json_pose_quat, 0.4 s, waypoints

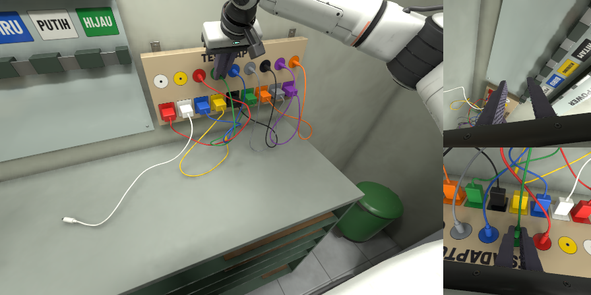R 673 -238 268, 57 -1 -82, 3 100 0, 11. L 488 360 246, 86 -50 -12, 37 45 81, 40. Base. Head -22 43. Camera 147 -31 496, 68 -27 -68, -38 -93 0
{"right": {"position": [0.673, -0.238, 0.268], "rotation": [0.300, 0.014, 0.954, -0.003], "gripper": 0.011}, "left": {"position": [0.488, 0.360, 0.246], "rotation": [0.649, 0.505, 0.552, 0.141], "gripper": 0.040}, "base": [0.000, 0.000, 0.000], "head": [-0.385, 0.752]}

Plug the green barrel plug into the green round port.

{"right": {"position": [0.677, -0.240, 0.268], "rotation": [0.303, 0.013, 0.953, -0.002], "gripper": 0.000}, "head": [-0.371, 0.752]}
